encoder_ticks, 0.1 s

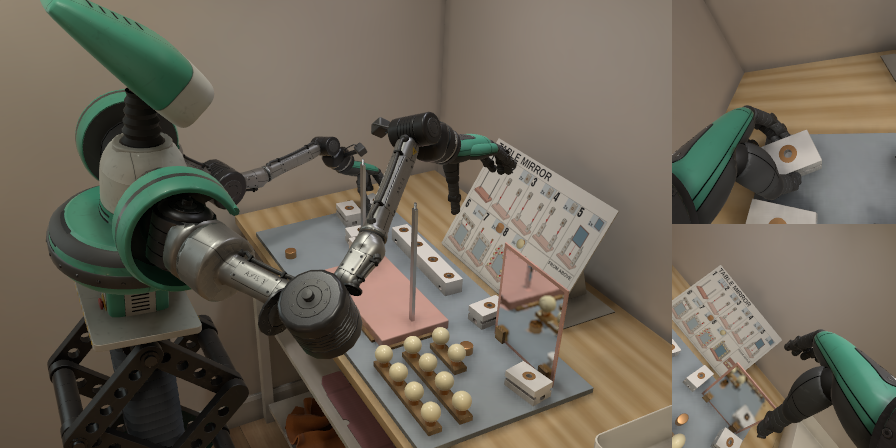R joints 80 70 -47 113 71 -67 19, 547 -268 416, 34 0 -94, 89 33 32, 96, tips 15 -12 123, 21 106 124, 4 106 125, -13 107 122, -28 104 102. L joints 47 16 11 51 21 -55 8, 685 382 48, 15 -33 -93, -91 -41 0, 43, tips 15 -17 124, 23 -75 125, 6 -75 125, -10 -40 62, -21 -39 56. Torso joints 266. Base. Camera -158 -1273 1026, 35 80 -49, 91 -41 -2
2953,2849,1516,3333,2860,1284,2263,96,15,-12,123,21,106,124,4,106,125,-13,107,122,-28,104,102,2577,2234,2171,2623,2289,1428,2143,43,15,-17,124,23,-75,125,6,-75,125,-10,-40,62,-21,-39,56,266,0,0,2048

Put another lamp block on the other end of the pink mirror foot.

2952,2850,1516,3334,2860,1285,2263,96,15,-12,123,21,106,124,4,106,125,-13,107,122,-28,104,102,2568,2235,2163,2703,2284,1357,2158,28,16,-38,120,22,-63,123,6,-64,123,-10,-40,59,-20,-39,54,266,0,0,2048
